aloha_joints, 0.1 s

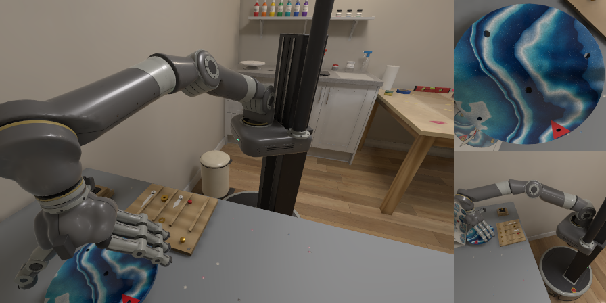R joints -38 63 27 39 -54 100 -160, 566 547 81, -3 0 -100, -100 -7 3, 152, tips 0 -120 155, 30 119 160, 0 118 160, -30 119 160. Torso joints 650. Base. Camera 387 836 486, -20 -84 -50, -98 22 1
[-0.659, 1.099, 0.477, 0.682, -0.935, 1.738, -2.790, 1.00, 0.000, -0.120, 0.155, 0.030, 0.119, 0.160, 0.000, 0.118, 0.160, -0.030, 0.119, 0.160, 0.650, 0.000, 0.000, 0.000]

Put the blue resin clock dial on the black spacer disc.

[-0.652, 1.116, 0.482, 0.711, -0.922, 1.681, -2.758, 1.00, 0.000, -0.120, 0.156, 0.030, 0.119, 0.159, 0.000, 0.119, 0.160, -0.030, 0.119, 0.160, 0.650, 0.000, 0.000, 0.000]
